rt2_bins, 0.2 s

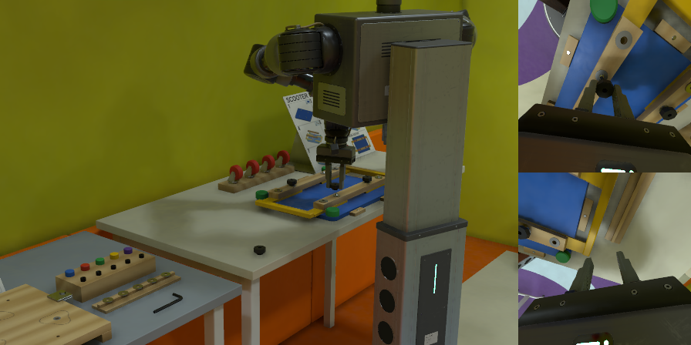R 452 -359 142, 0 0 -100, 82 -57 0, 43. L 295 -28 73, 0 0 -100, 80 60 0, 29. Base. Camera -1431 1272 727, 83 -49 -28, -51 -86 0

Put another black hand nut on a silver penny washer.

0 128 128 128 128 128 128 156 124 128 129 128 128 128 202 128 128 128
